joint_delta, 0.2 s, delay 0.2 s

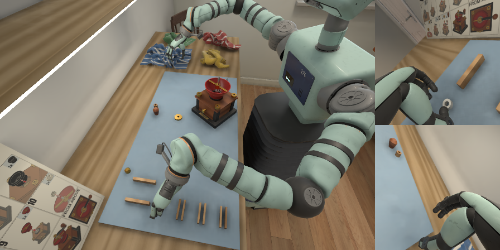R joints 85 89 -68 105 101 -63 44, 569 -320 112, 0 0 -100, 97 25 0, 48, tips 13 9 105, 20 70 106, 5 70 105. L joints 66 56 -39 81 70 -114 126, 657 376 37, 14 -4 -99, -50 -87 -4, 20, tips 13 -15 91, 14 -59 92, 5 -37 62. Torso joints 181. Camera 598 555 594, -6 -65 -76, -100 9 0

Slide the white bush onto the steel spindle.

R500500500500500500500501t500500500m500500500 L500500500502502497502497t501496500i500500500m500500501
